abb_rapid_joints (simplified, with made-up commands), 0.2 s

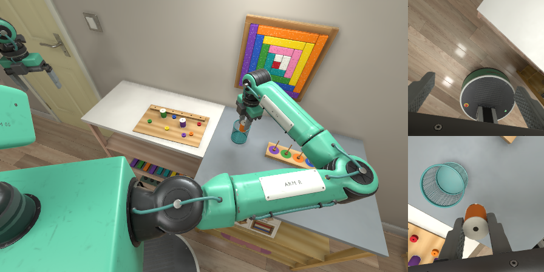R joints 112 94 -104 114 -88 97 -83, 420 -540 180, 1 1 -100, -97 -24 -1, 30. L joints 110 40 -97 87 -75 97 -133, 637 238 296, 0 0 -100, 0 -100 0, 110. Torso joints 637. Base. Camera -77 -271 753, 62 -13 -77, -17 -98 2
T_ROB_R: MoveAbsJ [111.6,94.1,-103.6,114.2,-87.9,97.0,-83.3], v10, fine, tool0;
T_ROB_R: g_MoveTo 30.1;
T_ROB_L: MoveAbsJ [110.3,40.3,-96.8,87.3,-74.9,97.1,-133.0], v10, fine, tool0;
T_ROB_L: g_MoveTo 110.0;
Set_torso [636.7];
Set_base [0.0,0.0,0.0];

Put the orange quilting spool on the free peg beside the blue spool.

T_ROB_R: MoveAbsJ [116.2,99.1,-105.9,110.9,-90.2,100.1,-91.9], v300, fine, tool0;
T_ROB_R: g_MoveTo 27.4;
T_ROB_L: MoveAbsJ [110.4,40.3,-96.8,87.2,-74.8,97.2,-133.0], v10, fine, tool0;
Set_torso [635.5];
